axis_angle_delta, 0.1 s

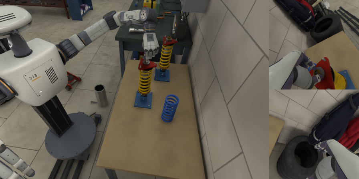R 547 -302 494, 0 0 -100, 100 0 0, 96, tips 15 -12 123, 21 106 124, 4 106 125, -13 107 122, -28 104 102. L 540 370 353, 1 0 -100, -61 79 -1, 6, tips 20 -33 124, 15 -62 126, 7 -45 63, -10 -43 56, -22 -41 51. Base. Camera 838 -258 840, -35 59 -73, 86 52 0

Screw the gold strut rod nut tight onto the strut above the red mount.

right position: -0.1 0.0 0.0
left position: -0.2 -0.1 0.1; rotation: 0.13 0.42 -0.90 0.4; gripper: 0.9; thumb: 0.1 0.3 0.0; index: 0.0 -0.3 0.0; middle: 0.0 0.0 0.0; ring: 0.0 0.1 0.0; little: 0.0 0.0 0.0
base: 0.0 0.0 0.0
